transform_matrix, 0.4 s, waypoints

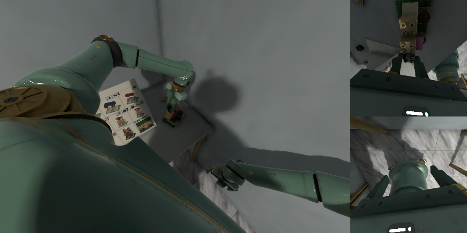R 322 -70 709, 0 0 -100, 0 -100 0, 110. L 413 334 896, -34 13 -93, -21 -98 -6, 30. Base. Head 40 54. Camera 113 47 1389, 44 37 -81, 64 -77 0
right matrix: 1.000 0.000 -0.003 0.322 0.000 -1.000 0.001 -0.070 -0.003 -0.001 -1.000 0.709; gripper: 0.110
left matrix: 0.916 -0.212 -0.339 0.413 -0.178 -0.976 0.129 0.334 -0.358 -0.058 -0.932 0.896; gripper: 0.030
base: 0.000 0.000 0.000
head: 0.699 0.951

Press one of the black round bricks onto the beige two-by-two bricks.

left matrix: 0.917 -0.212 -0.338 0.412 -0.179 -0.976 0.128 0.334 -0.357 -0.057 -0.932 0.887; gripper: 0.000
head: 0.698 0.951
